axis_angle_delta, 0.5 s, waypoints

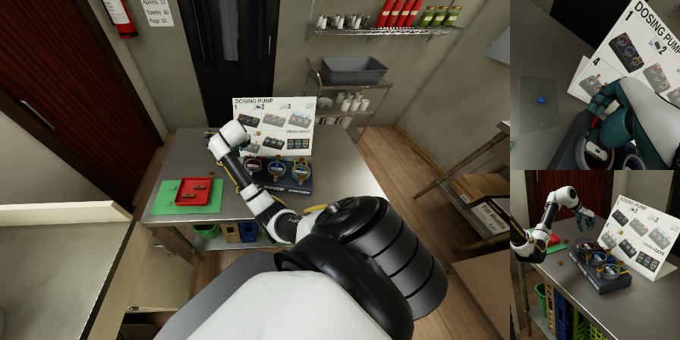R 528 -358 141, 2 -2 -100, 72 -70 3, 23, tips 15 28 124, 24 66 125, 6 66 125, -10 41 63, -21 40 57. Base. Head -40 50. Camera 51 -54 682, 49 -41 -77, -64 -77 0

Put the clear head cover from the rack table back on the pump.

position: 8.6 3.9 -7.6; rotation: 0.09 0.11 0.99 12.1; gripper: 2.3; thumb: 0.0 0.0 0.0; index: 0.0 0.0 0.0; middle: 0.0 0.0 0.0; ring: 0.0 -0.1 0.3; little: 0.0 0.0 0.2
base: 0.0 0.0 0.0
